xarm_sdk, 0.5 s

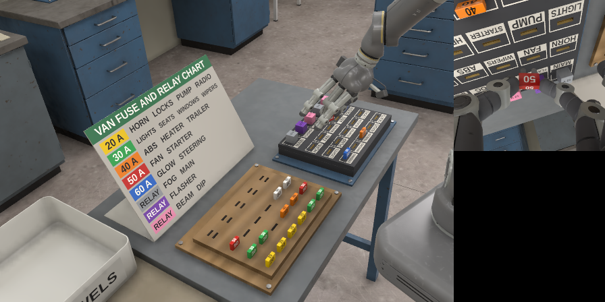R 576 -167 97, 33 29 -90, -12 96 26, 24, tips 0 -25 176, 30 94 176, 0 23 178, -30 94 176. Camera -207 689 799, 69 -43 -58, -58 -81 -9
arm.set_servo_cartesian([576.4, -166.6, 97.3, 163.6, 20.3, -178.7])
arm.set_gripper_position(135)
arm.move_thumb(0.0, -24.8, 175.6)
arm.move_index(30.3, 94.3, 175.9)
arm.move_middle(0.0, 22.7, 177.7)
arm.move_ring(-30.3, 94.2, 175.8)

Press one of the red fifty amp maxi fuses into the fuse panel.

arm.set_servo_cartesian([581.9, -139.5, 76.7, 174.5, 27.1, -163.2])
arm.set_gripper_position(52)
arm.move_thumb(0.0, -17.0, 173.6)
arm.move_index(30.3, 94.4, 175.9)
arm.move_middle(0.0, 13.5, 174.6)
arm.move_ring(-30.3, 94.3, 175.7)
